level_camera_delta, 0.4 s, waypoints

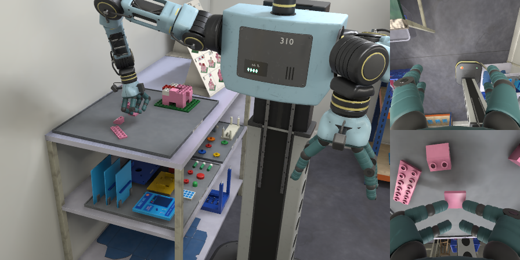R -200 680 1455, 22 97 -10, 42 0 91, 20, tips 19 -17 109, 19 19 109, -19 14 107, -19 -13 107. L 262 417 639, 0 100 0, -90 0 43, 112, tips 19 66 131, 19 -66 131, -19 -66 131, -19 66 131. Base. Camera 728, 1 45 89, 100 -2 0

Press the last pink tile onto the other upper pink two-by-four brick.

R566445590500580500485t500504498i500493497m500498499r500501499 L501500500500500500500 B501500500
